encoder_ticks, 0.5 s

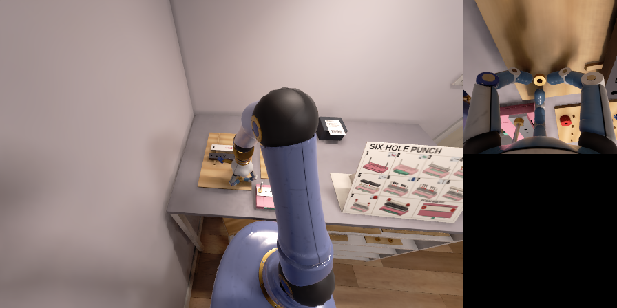R joints -32 28 -11 122 10 31 54, 415 146 15, 0 0 -100, 76 -65 0, 26, tips 0 -22 133, 18 10 132, -18 10 133. Torso joints 595. Base. Head 5 52. Camera 15 157 703, 62 5 -78, 8 -100 0
1688,2368,1923,3435,2164,2399,2662,26,0,-22,133,18,10,132,-18,10,133,595,0,0,2048,2099,2636

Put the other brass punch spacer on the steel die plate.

1691,2378,1927,3436,2168,2386,2658,19,0,-16,133,14,8,132,-13,8,133,595,0,0,2048,2099,2635
